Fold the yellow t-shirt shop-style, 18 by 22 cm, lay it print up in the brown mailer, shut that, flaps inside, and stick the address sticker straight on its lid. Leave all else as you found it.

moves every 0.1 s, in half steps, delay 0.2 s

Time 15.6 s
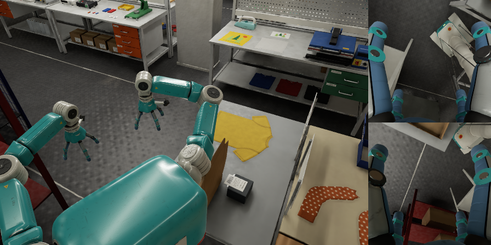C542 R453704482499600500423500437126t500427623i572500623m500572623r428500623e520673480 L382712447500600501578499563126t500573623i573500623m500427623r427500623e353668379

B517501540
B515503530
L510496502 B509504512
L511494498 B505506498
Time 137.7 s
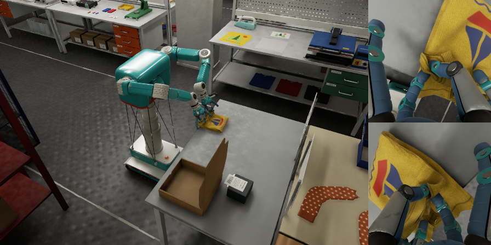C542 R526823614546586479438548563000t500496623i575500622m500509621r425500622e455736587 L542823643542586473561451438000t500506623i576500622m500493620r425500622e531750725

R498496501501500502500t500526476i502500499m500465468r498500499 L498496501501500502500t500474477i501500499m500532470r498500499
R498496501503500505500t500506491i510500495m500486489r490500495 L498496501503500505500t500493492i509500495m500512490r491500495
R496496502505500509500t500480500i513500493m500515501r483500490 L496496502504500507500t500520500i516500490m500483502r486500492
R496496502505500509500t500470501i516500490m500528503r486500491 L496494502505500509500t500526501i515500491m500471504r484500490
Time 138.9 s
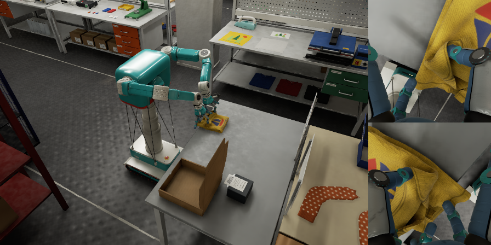C542 R526822614529595488431529567060t500464623i595500610m500537623r407500611e455738586 L541822644526595482568469434060t500536623i596500609m500463623r404500609e531750723

R500492500506500511500 L500492500507500512500
R502492499507500512500r498500498 L500492500506500511500
R502492499507500512500 L502492499506500511500
R502492499506500511500 L502492499507500512500
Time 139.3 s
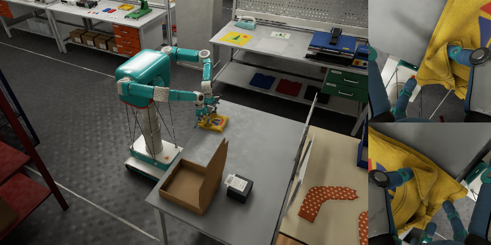C542 R526821614520598493429520568060t500464623i595500610m500537623r408500612e456740586 L541821644517598487571479432060t500536623i596500609m500463623r404500608e530751721

R502492499506500511500r496500496 L501492497506500511500
R502494499506500511500 L502492499505500509500
R502494499505500509500 L502494499504500507500
R500494500503500505500 L502494499504500507500
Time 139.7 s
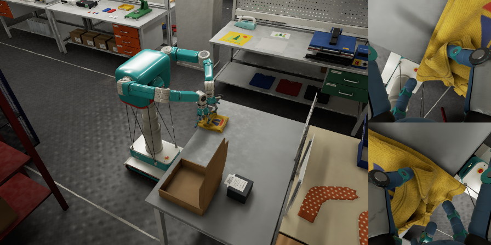C542 R527820614512599497428511568060t500464623i595500610m500537623r408500612e457743587 L542820643509599491572487432060t500536623i596500609m500463623r404500608e530751719

hold
R498496501
R498496501500500500500
hold
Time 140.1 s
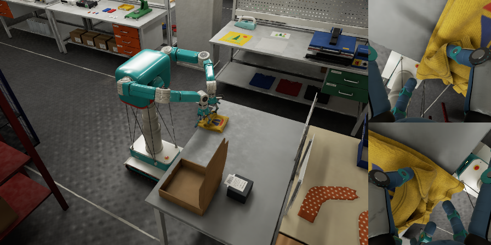C542 R527820614510600499427508568060t500464623i595500610m500537623r408500612e457744588 L542820643506600493572491431060t500536623i596500609m500463623r404500608e529752718

hold
R500486500 L500486500
R502476499 L503476501
R504472498 L504472498
R504474498 L504474498
R504474498 L502474499
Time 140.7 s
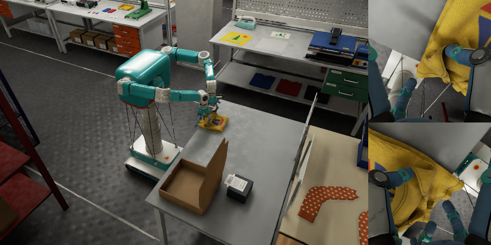C542 R527817614510600499427508568060t500464623i595500610m500537623r408500612e457742588 L543817643506600493572491431060t500536623i596500609m500463623r404500608e529750718

R502474499 L502474499
R500482500 L502482499
hold
hold
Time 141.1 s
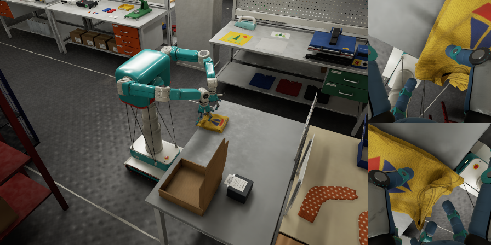C542 R528812613510600499427508568060t500464623i595500610m500537623r408500612e457740588 L543812643506600493572491431060t500536623i596500609m500463623r404500608e529748718

hold
hold
hold
hold
hold
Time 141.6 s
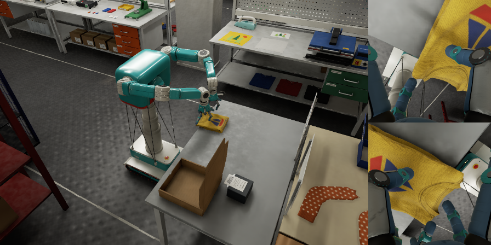C542 R528812613510600499427508568060t500464623i595500610m500537623r408500612e457740588 L544812643506600493572491431060t500536623i596500609m500463623r404500608e529748717

hold
hold
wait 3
R507508492501500502500 L506508490501500502500
R518520483502500504500 L516520480
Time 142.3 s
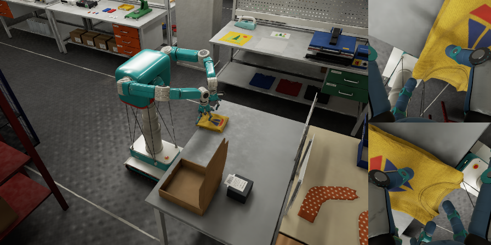C542 R528812613510600499427508568060t500464623i595500610m500537623r408500612e457740588 L544812643506600493572491431060t500536623i596500609m500463623r404500608e529748717

R526534477503500505500 L525532470503500505500
R528540476503500505500 L527540469504500507500
R518542483503500505500 L518542479
R509538491 L510538490
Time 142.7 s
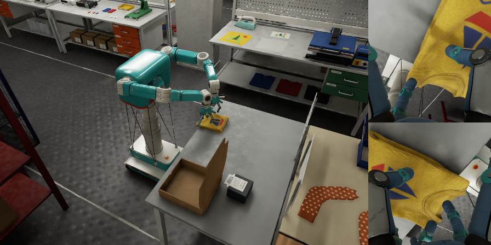C542 R532818609506600500427504568060t500464623i595500610m500537623r408500612e460749593 L548817638503600495573494431060t500536623i596500609m500463623r404500608e524755708

R504534495 L505534497
R504534498 L501532497500500500500
R500526500 L501524497
R498516501 L500516500
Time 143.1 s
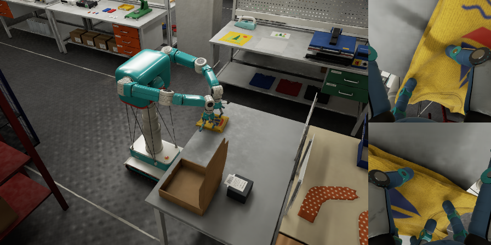C542 R535826607505600502427502569060t500464623i595500610m500537623r408500612e462756597 L550826635502600495572496431060t500536623i596500609m500463623r404500608e521760704

L499506503
R498500501m500499500 L498502501m500501500
R500500500
hold
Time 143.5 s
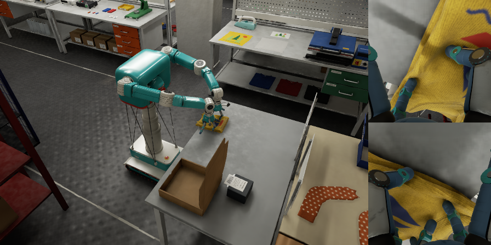C542 R535830607505600501427503568060t500464623i595500610m500537623r408500612e462758598 L550830635501600495572496431059t500536623i596500609m500463623r404500608e521762703

Rm500499501
Lm500501501
hold
hold
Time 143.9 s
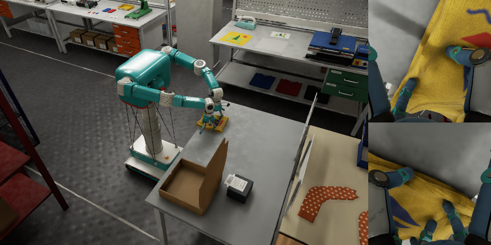C542 R535830607505600502427502569060t500464623i595500610m500537623r408500612e462758598 L550830635501600495572496431059t500536623i596500609m500463623r404500608e521762703

hold
hold
R498502501 L500502500
R498504501 L498504501
